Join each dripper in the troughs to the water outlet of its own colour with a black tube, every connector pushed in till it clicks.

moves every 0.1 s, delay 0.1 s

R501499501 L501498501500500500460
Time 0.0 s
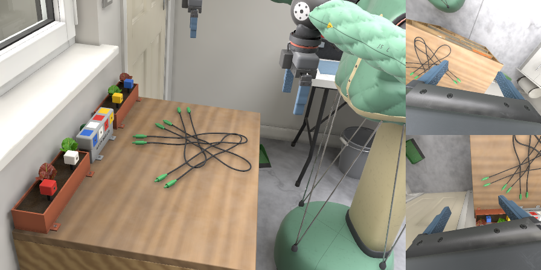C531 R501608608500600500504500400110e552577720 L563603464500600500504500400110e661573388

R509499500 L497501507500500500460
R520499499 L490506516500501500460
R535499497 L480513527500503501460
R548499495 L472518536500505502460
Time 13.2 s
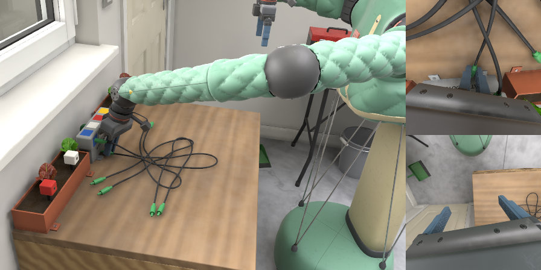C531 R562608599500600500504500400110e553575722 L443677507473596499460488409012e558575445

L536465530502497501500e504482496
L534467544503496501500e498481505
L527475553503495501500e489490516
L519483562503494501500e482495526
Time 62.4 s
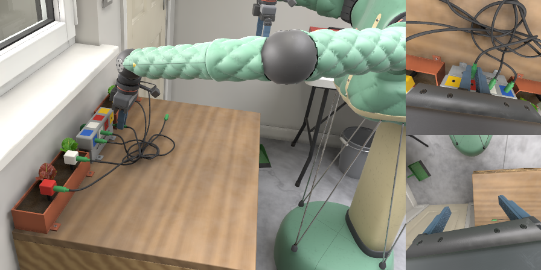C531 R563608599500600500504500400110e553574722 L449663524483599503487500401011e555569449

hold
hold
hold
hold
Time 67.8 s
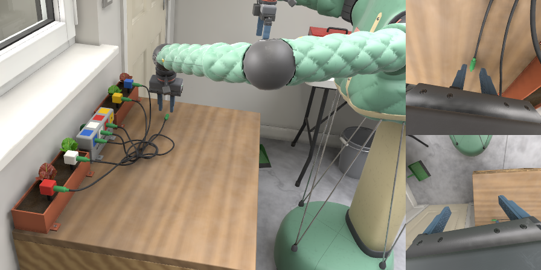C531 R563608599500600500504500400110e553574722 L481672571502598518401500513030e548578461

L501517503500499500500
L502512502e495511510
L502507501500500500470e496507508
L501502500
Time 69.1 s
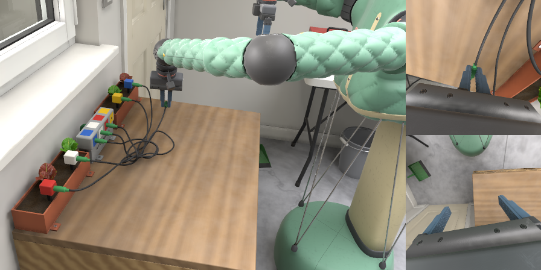C531 R563607599500600500504500400110e553574722 L480663571499598518400500493012e549573460

L483466465500463500500e509482487
L482480459500463500500e509489487
L478487454500462500500e508494488
L478493454500463500500e506497491
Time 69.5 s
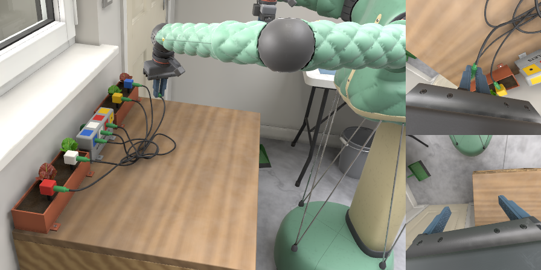C531 R563608599500600500504500400110e553574722 L474650557490598514419500442012e555563452

L476501455499464500500
L475508459499464500500
L476521473500467500500
L477530486500473501500e486517518
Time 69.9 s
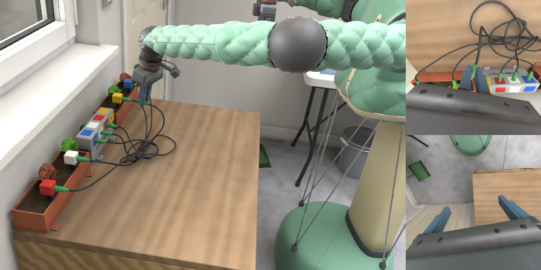C531 R563608599500600500504500400110e553574722 L464649540485599508455500411012e558562447

L480528496499485501500e485516521
L482520502500494501500e485517521
L486510503
L489504502500500500500
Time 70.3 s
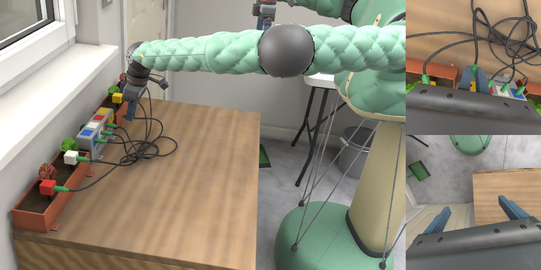C531 R562608599500600500504500400110e553574722 L453662535483598503486500401012e553567453

L494500501
hold
hold
hold
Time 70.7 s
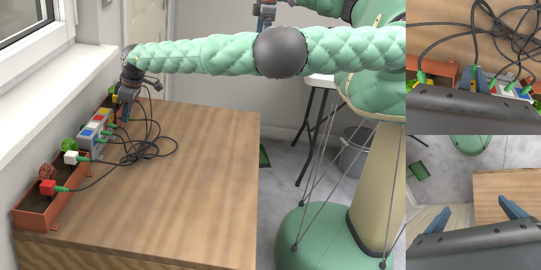C531 R563608599500600500504500400110e553574722 L450663535483599503486500401012e552569455

L500499497
L498499495
L494498496
L492498499
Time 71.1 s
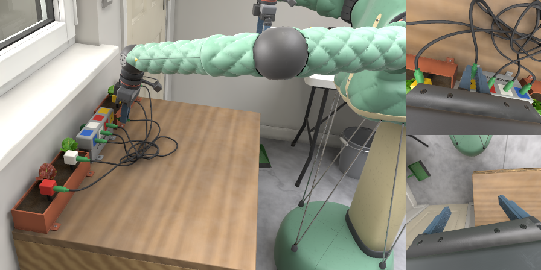C531 R563608599500600500504500400110e553574722 L449663534483599503486500401012e552569455

L493498501
L494498501
L494498501
L492499501
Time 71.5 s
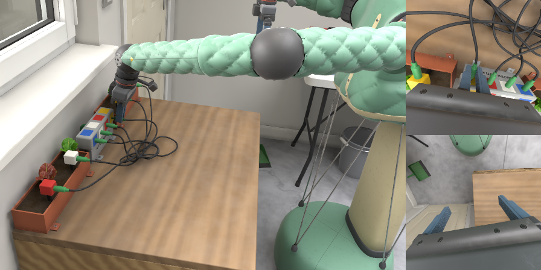C531 R563608599500600500504500400110e553574722 L446663534483599503486500401012e551570457

L489499501
L486499502e490508518
L486499501
L488500501
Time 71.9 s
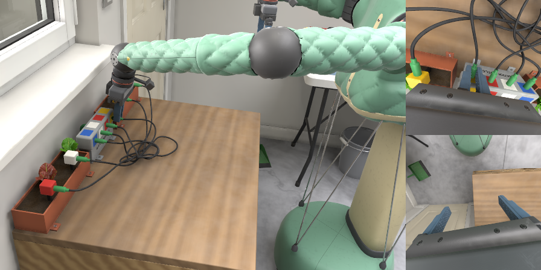C531 R563607599500600500504500400110e553574722 L444663535486599502486500401012e549571460

L496500500
L503500499
L504499499
hold
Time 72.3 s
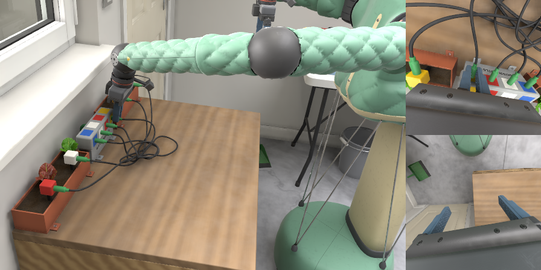C531 R562608599500600500504500400110e553575722 L443663535483599503486500401012e549571460

L503499500
hold
L503499500500500500518
L502499500
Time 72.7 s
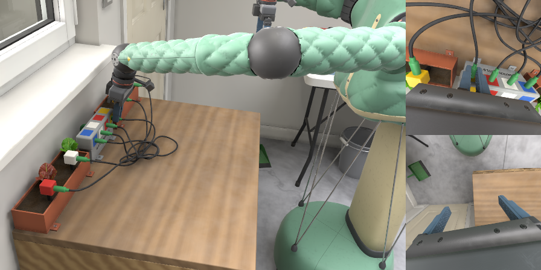C531 R562608599500600500504500400110e553574722 L443663535483598503486500401012e550570459

L501499500
L500498500
L502497500
L507489499
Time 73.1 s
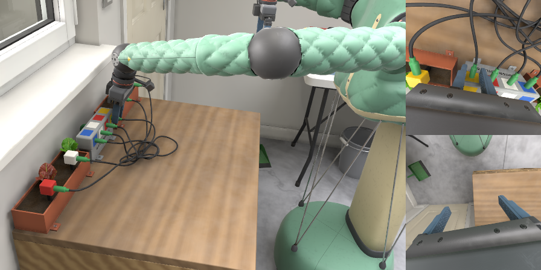C531 R563608599500600500504500400110e553574722 L443663535483598503486500401030e550570459

L513479498e502493497
L522467496e507484490
L530459496500500500540e512480484
L536457495500500500540e515479481
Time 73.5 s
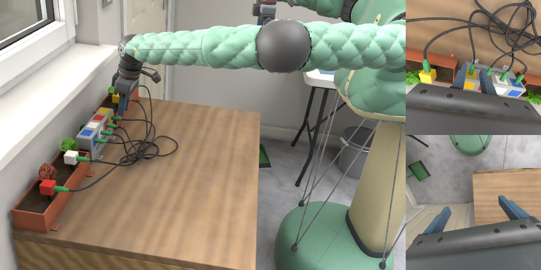C531 R562608599500600500504500400110e553574722 L448656534483598502486500401030e553565454

L540459495500500500540
L543462495500500500538
L541468495
L535473495e514488486
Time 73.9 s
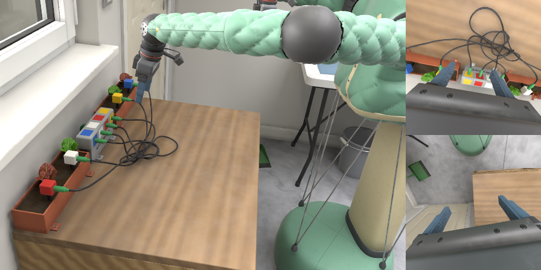C531 R563608599500600500504500400110e553574722 L465639532482598502486500401081e562555443

L526482496
L514490499
hold
L501498501
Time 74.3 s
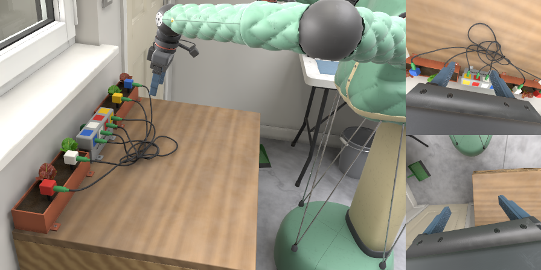C531 R563608599500600500504500400110e553574722 L476631530482598502486500401081e569550436

hold
hold
hold
hold
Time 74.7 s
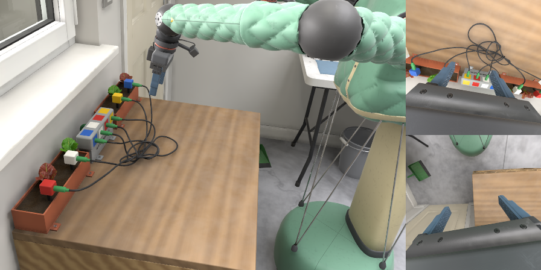C531 R563608599500600500504500400110e553574722 L476631530482598502486500401081e569550436

hold
hold
hold
hold
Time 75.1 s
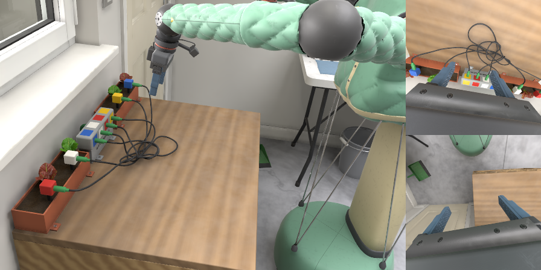C531 R563608599500600500504500400110e553574722 L476631530482598502486500401081e569550436

hold
hold
hold
